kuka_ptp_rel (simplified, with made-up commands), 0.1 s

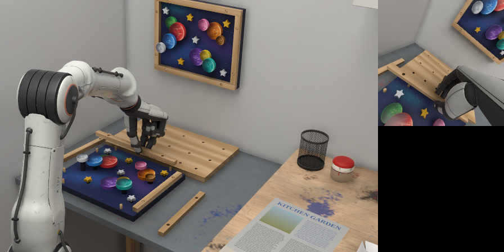R joints -20 12 102 -32 38 26, 665 197 72, 0 -1 -100, 100 1 0, 13, tips 22 51 176, 33 85 177, 9 85 178, -14 60 80, -31 60 73. Torso joints 340. Base. Camera -470 -688 886, 75 47 -46, 55 -84 3

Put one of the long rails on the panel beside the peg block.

PTP_REL {A1 0.24, A2 -0.14, A3 -0.03, A4 0.29, A5 0.08, A6 -0.50}
GRIP(0.0)
